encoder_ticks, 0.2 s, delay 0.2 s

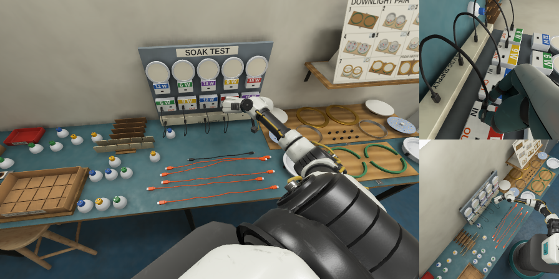R joints 9 50 84 77 -35 -98, 556 -526 156, 72 -41 -56, 51 86 2, 0, tips 15 37 125, 16 58 127, 7 45 63, -10 43 56, -22 42 51. Torso joints 438. Base. Head -36 50. Camera 54 -52 717, 52 -38 -77, -59 -81 0
2149,2612,2999,2919,1651,933,0,15,37,125,16,58,127,7,45,63,-10,43,56,-22,42,51,438,0,0,2048,1638,2614

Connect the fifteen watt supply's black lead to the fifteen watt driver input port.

2171,2607,2974,2950,1635,891,0,17,48,121,18,47,124,7,44,64,-11,43,56,-21,42,52,438,0,0,2048,1638,2614
